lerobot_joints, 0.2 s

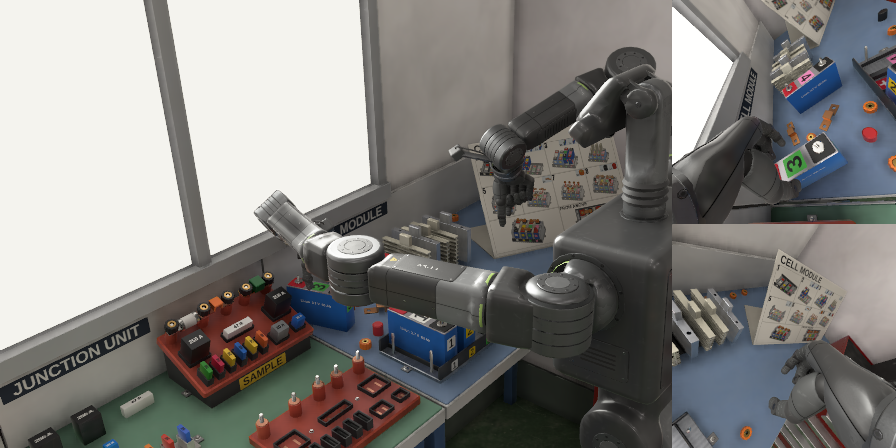R joints 136 35 -124 119 95 -98 141, 409 -229 1051, 0 1 -100, 35 -94 -1, 25, tips 15 19 124, 15 74 125, 6 44 74, -10 40 66, -22 39 59. L joints 93 17 -90 35 121 -70 -60, 656 125 968, -1 0 -100, -31 95 0, 37, tips 15 -11 124, 15 -82 125, 6 -43 74, -10 -41 66, -21 -39 59. Torso joints 284. Base. Camera -412 1020 1724, 68 -61 -41, -69 -72 -8
{"right_j1.pos": 135.6, "right_j2.pos": 35.2, "right_j3.pos": -123.9, "right_j4.pos": 119.1, "right_j5.pos": 94.6, "right_j6.pos": -98.0, "right_j7.pos": 140.8, "right_grip.pos": 26, "right_thumb_x.pos": 15.3, "right_thumb_y.pos": 19.3, "right_thumb_z.pos": 124.3, "right_index_x.pos": 15.3, "right_index_y.pos": 74.2, "right_index_z.pos": 125.3, "right_middle_x.pos": 6.2, "right_middle_y.pos": 43.5, "right_middle_z.pos": 74.0, "right_ring_x.pos": -10.1, "right_ring_y.pos": 40.2, "right_ring_z.pos": 66.0, "right_little_x.pos": -21.5, "right_little_y.pos": 39.3, "right_little_z.pos": 59.1, "left_j1.pos": 92.8, "left_j2.pos": 17.4, "left_j3.pos": -89.6, "left_j4.pos": 34.9, "left_j5.pos": 121.2, "left_j6.pos": -70.0, "left_j7.pos": -60.1, "left_grip.pos": 38, "left_thumb_x.pos": 14.7, "left_thumb_y.pos": -11.1, "left_thumb_z.pos": 124.0, "left_index_x.pos": 15.3, "left_index_y.pos": -82.0, "left_index_z.pos": 125.5, "left_middle_x.pos": 6.2, "left_middle_y.pos": -43.4, "left_middle_z.pos": 74.2, "left_ring_x.pos": -10.0, "left_ring_y.pos": -40.5, "left_ring_z.pos": 65.9, "left_little_x.pos": -21.2, "left_little_y.pos": -38.7, "left_little_z.pos": 59.2, "t1.pos": 283.7, "forward.pos": 0.0, "left.pos": 0.0, "turn_left.pos": 0.0}

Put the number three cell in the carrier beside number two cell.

{"right_j1.pos": 135.6, "right_j2.pos": 35.2, "right_j3.pos": -123.9, "right_j4.pos": 119.1, "right_j5.pos": 94.6, "right_j6.pos": -98.0, "right_j7.pos": 140.8, "right_grip.pos": 26, "right_thumb_x.pos": 15.1, "right_thumb_y.pos": 19.3, "right_thumb_z.pos": 123.9, "right_index_x.pos": 15.3, "right_index_y.pos": 74.0, "right_index_z.pos": 125.3, "right_middle_x.pos": 6.2, "right_middle_y.pos": 43.6, "right_middle_z.pos": 74.1, "right_ring_x.pos": -10.2, "right_ring_y.pos": 39.9, "right_ring_z.pos": 65.4, "right_little_x.pos": -21.3, "right_little_y.pos": 39.4, "right_little_z.pos": 59.1, "left_j1.pos": 90.9, "left_j2.pos": 17.4, "left_j3.pos": -89.1, "left_j4.pos": 34.8, "left_j5.pos": 120.6, "left_j6.pos": -68.6, "left_j7.pos": -61.1, "left_grip.pos": 38, "left_thumb_x.pos": 14.9, "left_thumb_y.pos": -11.0, "left_thumb_z.pos": 124.0, "left_index_x.pos": 15.3, "left_index_y.pos": -82.1, "left_index_z.pos": 125.5, "left_middle_x.pos": 6.2, "left_middle_y.pos": -43.3, "left_middle_z.pos": 73.7, "left_ring_x.pos": -9.8, "left_ring_y.pos": -40.2, "left_ring_z.pos": 65.4, "left_little_x.pos": -20.8, "left_little_y.pos": -38.8, "left_little_z.pos": 59.4, "t1.pos": 283.7, "forward.pos": -0.1, "left.pos": 0.0, "turn_left.pos": 0.0}
